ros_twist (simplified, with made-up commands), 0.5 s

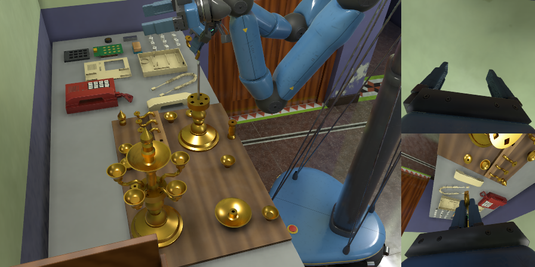R 547 165 301, 41 -10 -91, 23 97 -1, 10. L 530 476 538, 85 49 -17, -50 87 0, 90. Base. Camera 43 1235 955, 31 -68 -66, -91 -42 0

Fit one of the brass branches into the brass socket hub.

right_twist: {linear: {x: -0.056, y: 0.099, z: -0.057}, angular: {x: 0.22, y: 0.36, z: -1.10}}
right_gripper: {position: 0.000}
left_twist: {linear: {x: 0.000, y: 0.000, z: 0.000}, angular: {x: 0.00, y: 0.00, z: 0.00}}
left_gripper: {position: 0.090}
cmd_vel: {linear: {x: 0.000, y: 0.000}, angular: {z: 0.000}}
